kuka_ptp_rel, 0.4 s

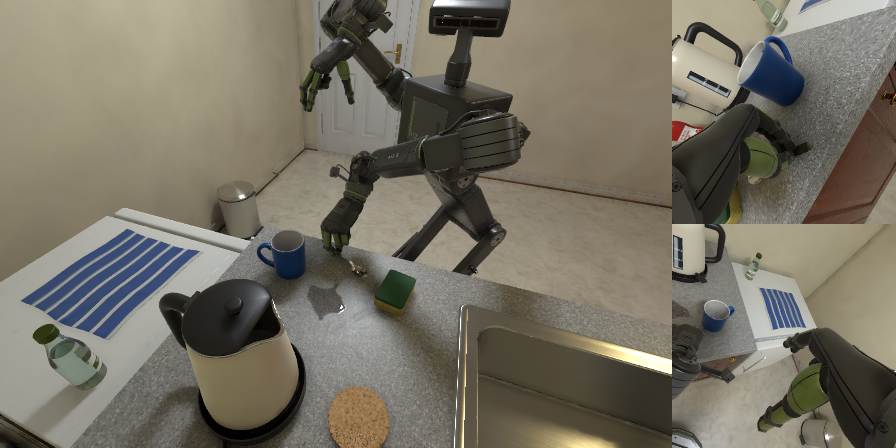R joints 134 16 -90 94 -83 92 -102, 426 9 329, 0 0 -100, 100 0 0, 96, tips 15 -12 123, 23 105 124, 6 106 125, -10 40 70, -21 39 61. L joints -67 146 53 116 57 -78 105, 492 196 19, 1 19 -98, -95 -31 -7, 0, tips 15 -43 123, 23 -54 125, 7 -55 124, -10 -43 57, -22 -41 52. Torso joints 403. Camera 738 718 559, -33 -71 -62, -91 42 0

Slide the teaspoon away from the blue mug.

R: GRIP(62.5)
R: SET_thumb({thumb_x 0.1, thumb_y 17.7, thumb_z 0.8})
R: SET_index({index_x 0.5, index_y -18.5, index_z 0.7})
R: SET_middle({middle_x -0.1, middle_y -17.1, middle_z 0.0})
R: SET_ring({ring_x 0.0, ring_y 0.0, ring_z -1.7})
L: PTP_REL {A1 -0.14, A2 0.13, A3 -0.01, A4 -0.09, A5 -0.07, A6 0.01, A7 0.12}
L: GRIP(92.6)
L: SET_thumb({thumb_x -0.9, thumb_y 54.1, thumb_z 1.6})
L: SET_index({index_x 0.6, index_y -46.7, index_z 1.9})
L: SET_middle({middle_x 0.6, middle_y -50.0, middle_z 1.2})
L: SET_ring({ring_x 0.1, ring_y 2.5, ring_z 7.5})
L: SET_little({little_x 0.2, little_y 1.0, little_z 4.2})
